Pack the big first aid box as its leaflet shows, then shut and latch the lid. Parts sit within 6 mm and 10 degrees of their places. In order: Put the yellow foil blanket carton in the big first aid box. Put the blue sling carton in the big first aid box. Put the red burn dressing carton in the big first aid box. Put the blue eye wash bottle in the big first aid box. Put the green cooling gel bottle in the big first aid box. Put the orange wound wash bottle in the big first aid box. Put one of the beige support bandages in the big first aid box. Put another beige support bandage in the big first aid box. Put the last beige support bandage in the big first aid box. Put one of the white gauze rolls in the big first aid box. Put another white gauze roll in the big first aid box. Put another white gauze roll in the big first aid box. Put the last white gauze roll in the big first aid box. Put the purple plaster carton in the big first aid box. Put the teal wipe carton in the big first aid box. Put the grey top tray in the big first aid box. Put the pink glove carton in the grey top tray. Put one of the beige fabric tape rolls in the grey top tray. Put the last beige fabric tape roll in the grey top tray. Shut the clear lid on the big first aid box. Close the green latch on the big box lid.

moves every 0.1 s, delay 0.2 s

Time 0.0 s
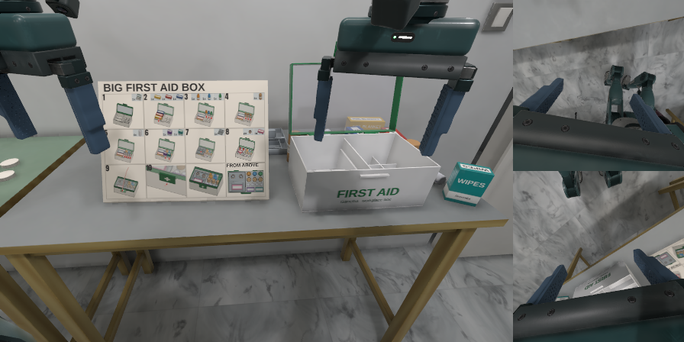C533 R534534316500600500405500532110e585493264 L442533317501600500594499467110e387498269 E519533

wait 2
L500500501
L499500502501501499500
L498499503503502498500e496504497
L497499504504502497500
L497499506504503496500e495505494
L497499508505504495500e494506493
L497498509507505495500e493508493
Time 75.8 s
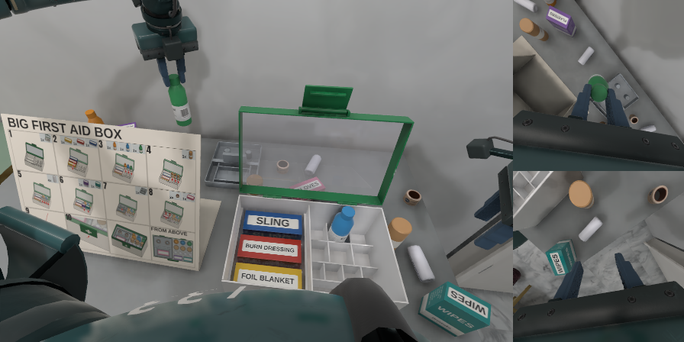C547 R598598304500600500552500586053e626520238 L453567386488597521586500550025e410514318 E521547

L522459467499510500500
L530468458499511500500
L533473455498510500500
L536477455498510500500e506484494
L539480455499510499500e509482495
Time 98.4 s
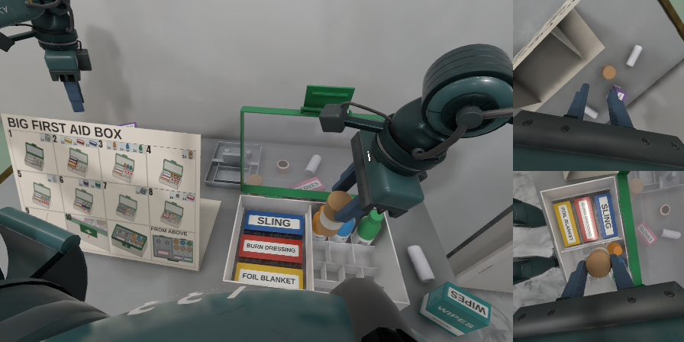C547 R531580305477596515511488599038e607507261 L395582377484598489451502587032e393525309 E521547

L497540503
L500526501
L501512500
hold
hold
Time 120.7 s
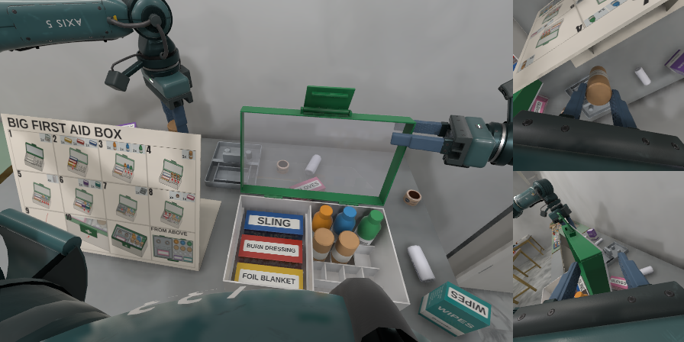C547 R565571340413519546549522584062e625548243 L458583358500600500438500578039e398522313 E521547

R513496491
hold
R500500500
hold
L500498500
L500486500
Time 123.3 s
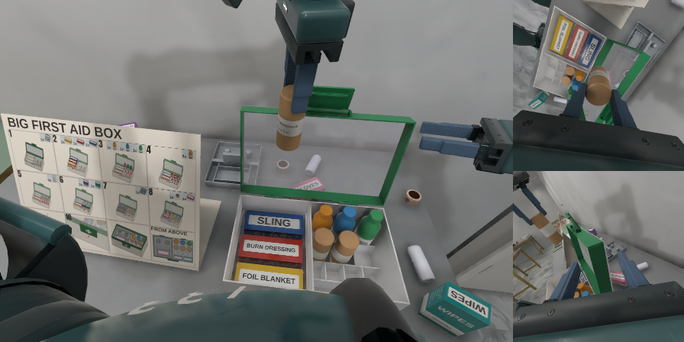C547 R572569335413518546549521585062e628547236 L516548325501600508489492599039e441496320 E521547

L541535478501507500500e544510501
L542535477501507500500e547512499
L543534477501507500500e547514496
L543532477501506500500e547515492
L541529478501506500500
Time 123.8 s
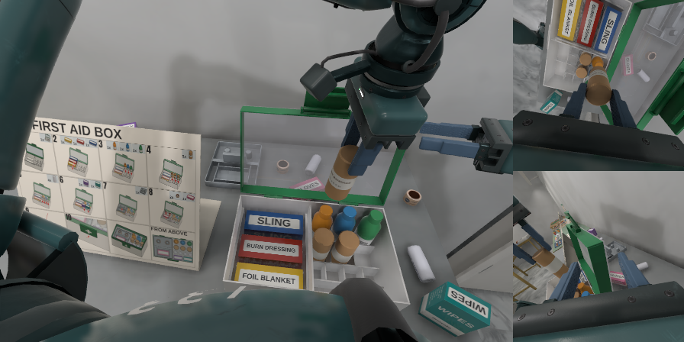C547 R572569335413518546549521585062e628547236 L538566313501600509502491600039e464500320 E521547

L534521481501505499500
L525513486501503499500
L514506493
L505502498
hold
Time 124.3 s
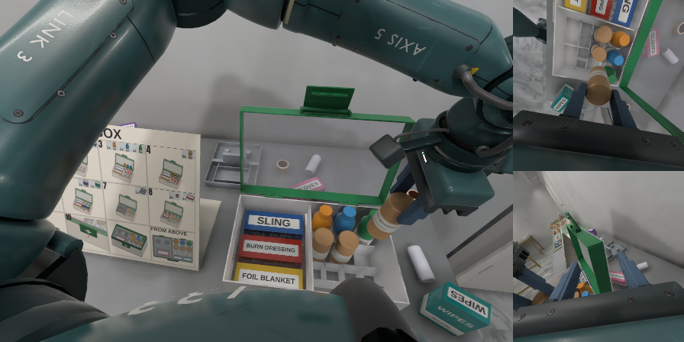C547 R572569335413518546549521585062e628547236 L556579302501599510511490599039e485507315 E521547

L500500500500501500500
hold
hold
L500509500501500499500
L500521500
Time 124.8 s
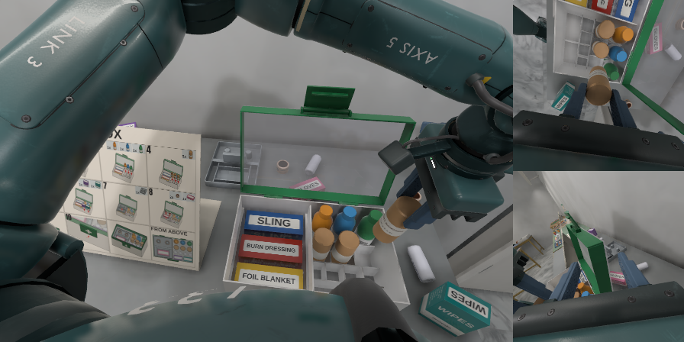C547 R572569335413518546549521585062e628547236 L558580301502599511512489599039e486508315 E521547

L499532500
L499538500
L500539500
L500536500
L500530500
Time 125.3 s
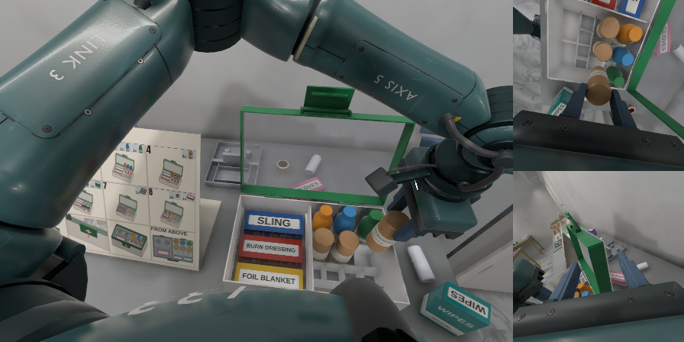C547 R572569335413518546549521585062e628547236 L558592301502599511512488599039e488513316 E521547

L500524501
L500520501
L500519501
L500518500
L500516501
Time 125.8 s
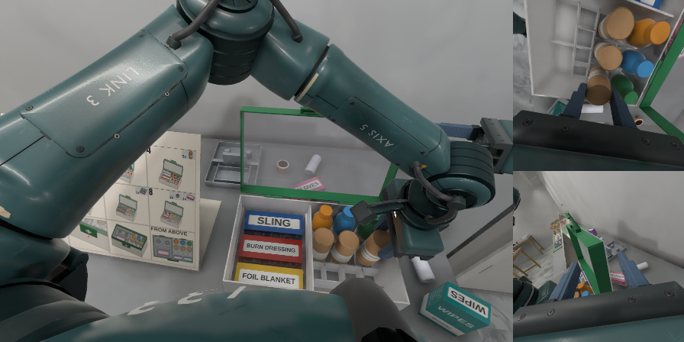C547 R572569335413518546549521585062e628547236 L558607302503599511512488599039e492521317 E521547

L500510500
hold
hold
hold
R500500500500500500495 L500500500500500500510
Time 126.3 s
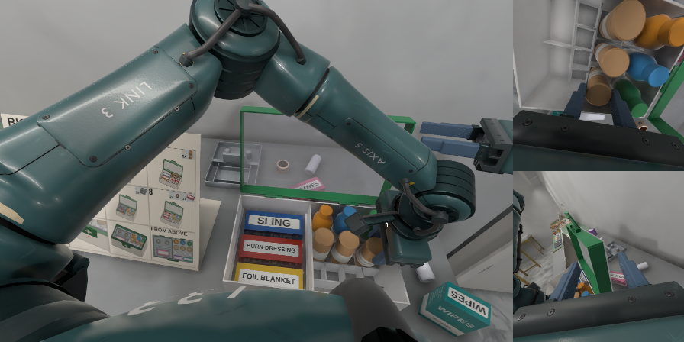C547 R572569335413518546549521585062e628547236 L558614302503599512511488599039e493525317 E521547

L500500500500500500504
R500500500500500500495
hold
R500500500500500500495
hold
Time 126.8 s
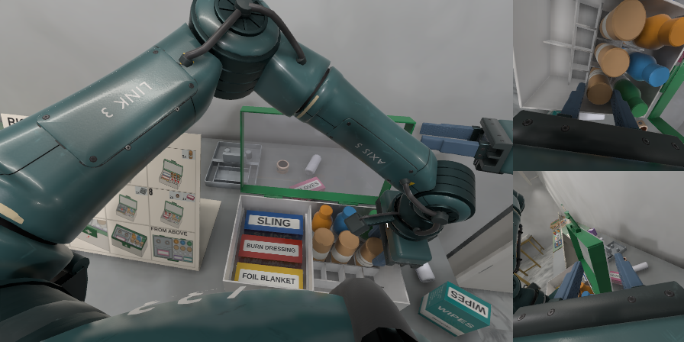C547 R572569335413518546549521585052e628547236 L558614302503599512512488599043e493525317 E521547

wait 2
R501505497497500498500
R503515491492501495500
R505524485486501492500 L500495499
R507529482481502490500 L500487498e497488499
R508532480478503488500 L499477498
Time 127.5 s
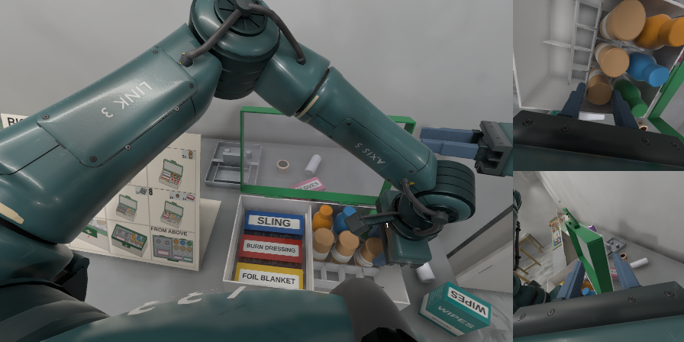C547 R573572334414523545550524583047e628546235 L558614302503599512511488599043e493525317 E521547

R508532480477504486500 L499470499
R508531481477504486500 L497462501500498500500
R508530481476505485500e498477506 L492455503499494499500e493486502
R508528481477506485500e496476509 L482454506498490499500e473472506
R508526482478507484500 L470457511497487499500
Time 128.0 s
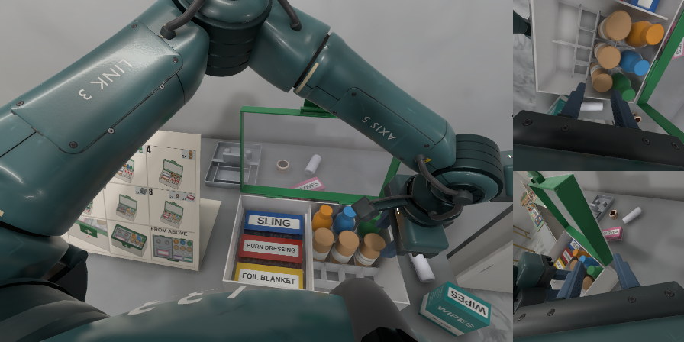C547 R577588324425556535562541567047e629537233 L557601301503599512511488599043e490517316 E521547

R508526482479508483500 L460461515497486499500
R509526482479509483500e493486515 L455466516497486499500
R509526482479510483500e494494514 L453470517498486500500
R509526481480510482500e494500515 L452473518498486500500
R509525481481510481500e493502517 L450476518497486500500
